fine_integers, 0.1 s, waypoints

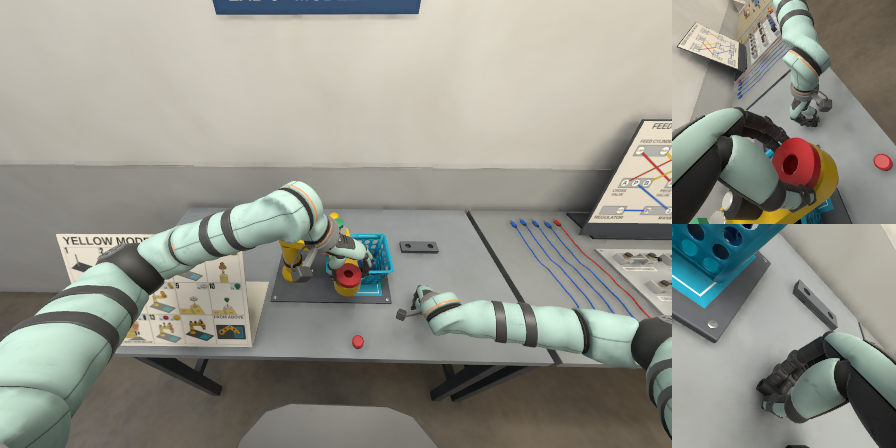R 415 -223 13, 0 0 -100, 97 -25 0, 8, tips 12 26 105, 20 46 106, 5 47 105. L 375 -16 237, 1 4 -100, -26 97 4, 46, tips 13 -10 105, 20 -69 105, 5 -68 105. Base. Head 2 40. Camera 113 2 633, 72 2 -70, 3 -100 0
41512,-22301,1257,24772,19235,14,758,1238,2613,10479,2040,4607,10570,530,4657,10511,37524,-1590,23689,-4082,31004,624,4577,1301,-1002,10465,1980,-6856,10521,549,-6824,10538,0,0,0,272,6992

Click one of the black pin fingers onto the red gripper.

41520,-22322,1475,24777,19230,4,0,1442,4187,9960,1899,4060,10316,512,4195,10266,37567,-1660,23556,-4083,30929,501,3073,1493,-3508,9964,1831,-5369,10328,549,-5617,10328,-4,-2,-7,275,6993
